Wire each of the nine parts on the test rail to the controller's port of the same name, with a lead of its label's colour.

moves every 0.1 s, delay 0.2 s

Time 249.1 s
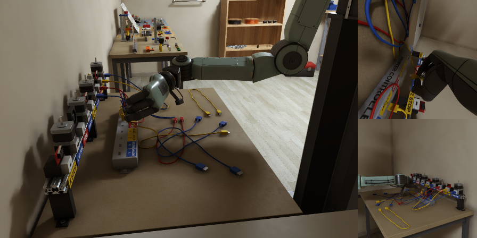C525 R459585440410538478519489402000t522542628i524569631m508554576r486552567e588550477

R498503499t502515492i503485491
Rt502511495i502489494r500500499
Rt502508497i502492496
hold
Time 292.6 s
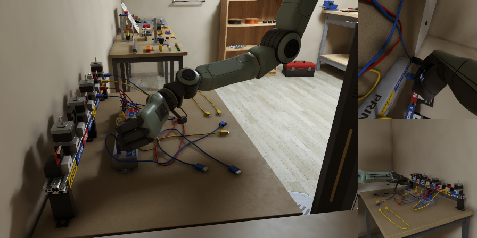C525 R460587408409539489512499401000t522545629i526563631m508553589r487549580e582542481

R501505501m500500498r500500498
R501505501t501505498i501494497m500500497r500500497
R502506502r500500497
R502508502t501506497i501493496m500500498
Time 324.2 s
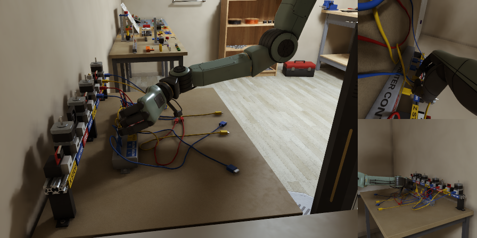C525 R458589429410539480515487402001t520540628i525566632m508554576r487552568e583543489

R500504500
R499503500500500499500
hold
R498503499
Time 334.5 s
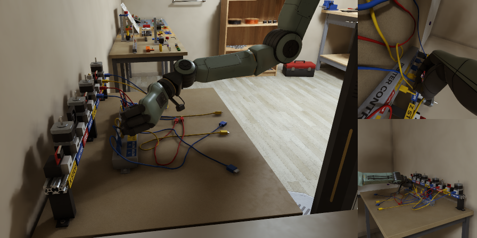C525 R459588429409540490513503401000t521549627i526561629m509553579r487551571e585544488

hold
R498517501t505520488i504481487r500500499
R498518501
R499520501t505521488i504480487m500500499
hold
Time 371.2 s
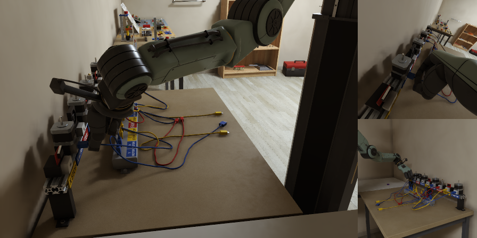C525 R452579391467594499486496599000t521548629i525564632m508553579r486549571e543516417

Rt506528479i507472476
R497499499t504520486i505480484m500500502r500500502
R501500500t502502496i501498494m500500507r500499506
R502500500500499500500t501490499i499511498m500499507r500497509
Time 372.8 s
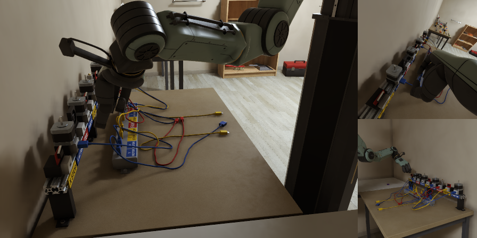C525 R458563392466594498485496599010t523536629i523577630m508552590r487549580e549522420

R500499500
hold
hold
R500500500
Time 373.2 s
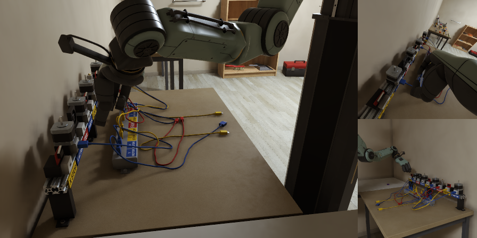C525 R458562392466594498485496599010t523536629i523577630m508552590r487549580e549522420

R500495500e500495500
R500487500e500487500
R500480500e500481500
R501475500e500479500
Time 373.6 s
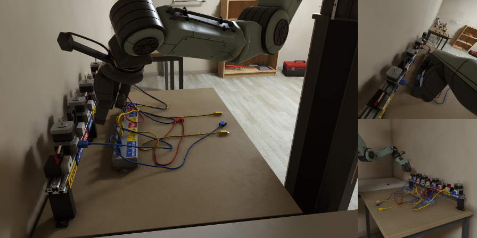C525 R458561391466594499485496599010t523536629i523577630m508552590r487549580e549521420

R501474500e500479500
R500479500e500479500
R500481500e500479500
R500484500e500480500
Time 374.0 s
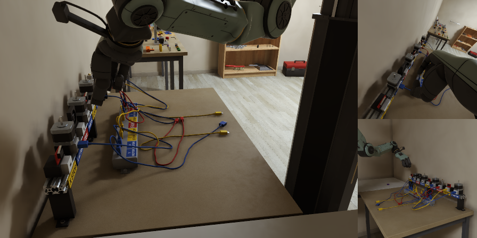C525 R458550391466594498485496599010t523536629i523577630m508552590r487549580e549512420

R500491500e500486501
hold
hold
hold
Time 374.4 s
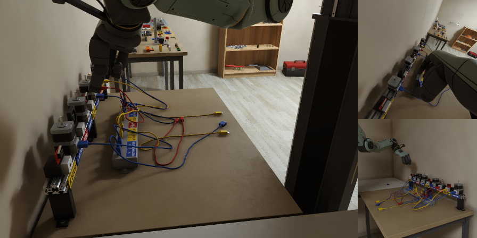C525 R458545391466594498485496599010t523536629i523577630m508552590r487549580e549504420

hold
R504504505500502500500
R508510512499504501500t500499500
R514517519499507502500t500504498i501495498m500500498r500500498
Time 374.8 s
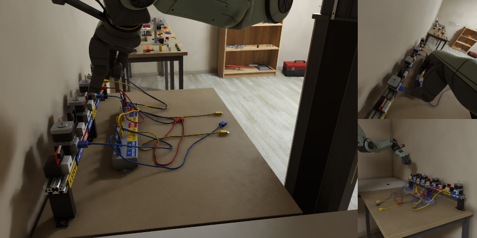C525 R458545392466594499485496599010t523536629i523577630m508552590r487549580e549504420

R519522526499509502500t500501500i500499500m499500500r500499500
R524527533498512502500t500502499i500498499
R528532538497514502500t500508497i501493497m500500498r500500498
R530534540497515502500t500500501i500500501m500500501r500501500
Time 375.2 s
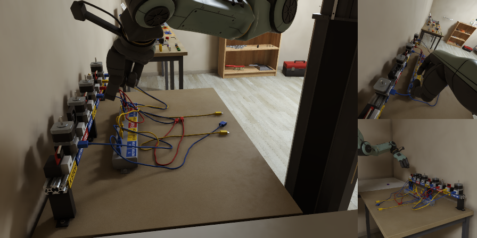C525 R465553401464593501497498600007t523538628i524575630m508552589r487548579e554510425

R530534540498515503500t500503499i500497499m500500499r500501499
R530534540498515503500t499496502i499503502m500500502r500500501
R531534540498514502500t500497501
R531534540498515501500
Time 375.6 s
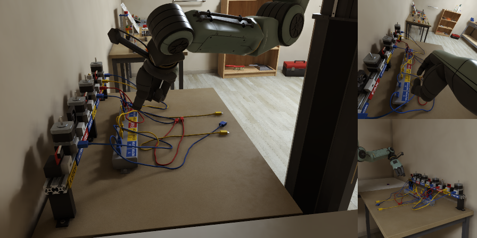C525 R478568419460592505520503598002t523541627i524572629m508552588r486549579e564520437

R531533539498517500500r500500501
R531531539499518499500
R531530539500519497500
R530528536500520495500
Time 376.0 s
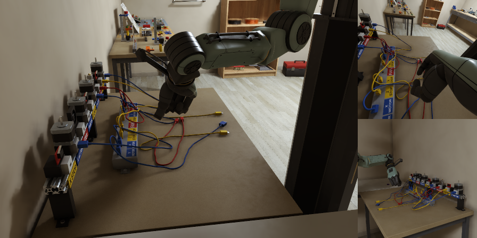C525 R491583437461591512543507590006t522538629i524574630m508552590r487548580e574526448

R528525533501519495500
R523519527501516495500
R518514520501512495500
R511508511501507497500
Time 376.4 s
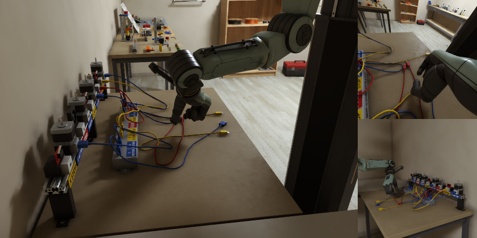C525 R505595453471593522567503574007t522538629i524574630m508552590r487549580e578528454

R505504505500503499500
R502501502500501499500
hold
hold
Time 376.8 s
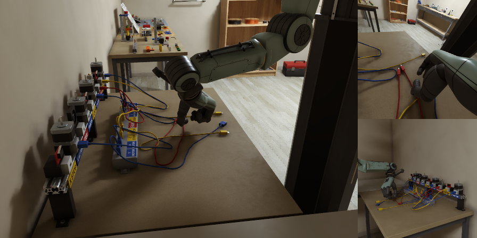C525 R509598458476594525574501567007t522538629i524574630m508552590r487549580e578528456

hold
hold
R495503508t500501500i500499500
R490507517500499500500
R488508520500498500500t500501500
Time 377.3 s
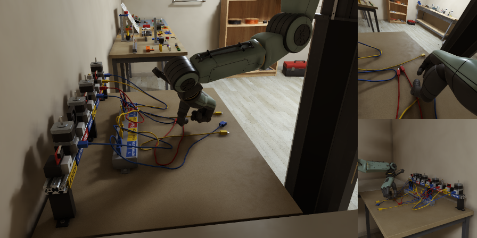C525 R509599459477594525574500568007t522538629i524574630m508552590r487549580e578528456

R489507518500497501500
R494509511
R499511503t499501500i500498500
R500509499t500504500i501495500
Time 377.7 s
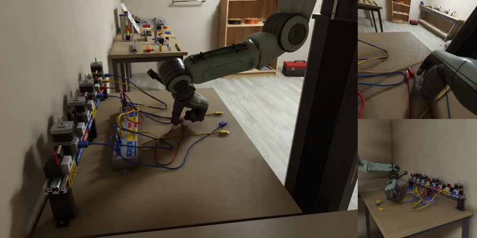C525 R504602467476594524572500570005t523539629i524574630m508552590r487549580e576528457

R500505499t500504500
R500502500t500504500i500495500
Rt500503500i500495500
Rt500503500i501495500
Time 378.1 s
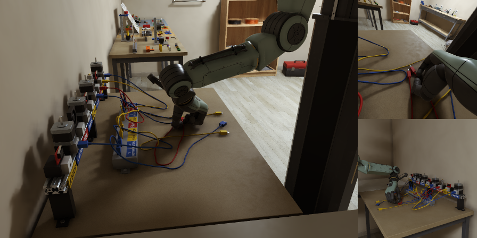C525 R504605467476594525572500570000t523542629i525569631m508552590r487549580e575527457

Rt500503500i501495500
Rt500504500i501495499
R501500500i500495499
R504500500t500504500
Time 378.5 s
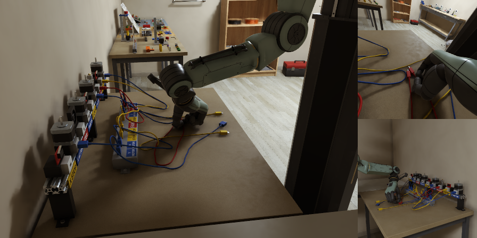C525 R504605467476594524572500570000t523545629i525564631m508552590r487549580e575527457

R508499499t500504500i501496498
R512499498500499499500t500501499i500498498
R516499497t501505497i501494496m500500498r500500498
R517500497500498500500t501506496i502492495m500499496r500500496
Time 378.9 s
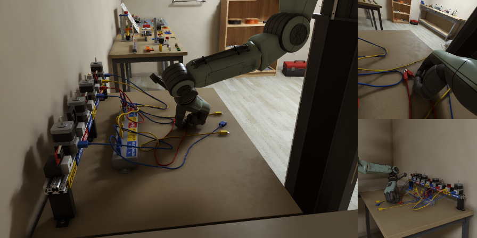C525 R506605466476594524571500570000t522547629i525563632m508552590r487549580e577528458

R516501497t500504498i501495497
R512500498500499500500t500504498i501495497m500500496r500500496
R508500499500499500500i500495497m500500497
R504501499t500501499i500499498m500500499r500500499
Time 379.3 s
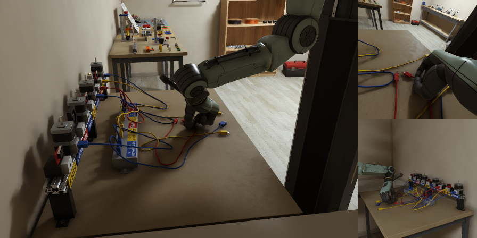C525 R513605465476594524570500572000t523547629i526562631m508551586r487549576e584529460

Rt500495499i499507499m500500503r500500503
Rt500491500i499513499m500502504r500500505
Rm500501504r500500505
hold
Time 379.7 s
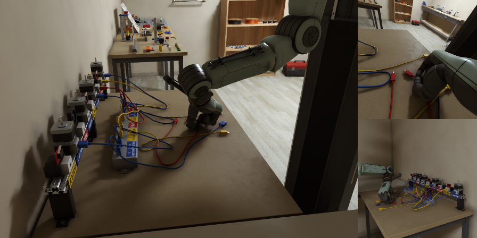C525 R515605465475594524569500572000t522544628i525566630m508552586r487548576e586530460

Ri499502500m500500502r500500501
hold
hold
hold
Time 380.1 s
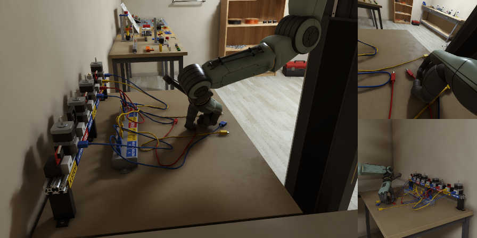C525 R515605465475594524569500572007t522538629i524575630m508553589r487548580e586530460

hold
R500499500
R500498500
R500496500
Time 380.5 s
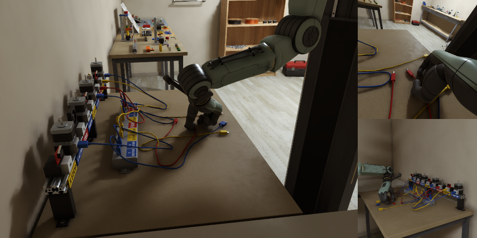C525 R515605465475594524569500572008t522538629i524576630m508553590r487548580e586530460

R500493500
R499491502
R499490503500499500500
R498490504
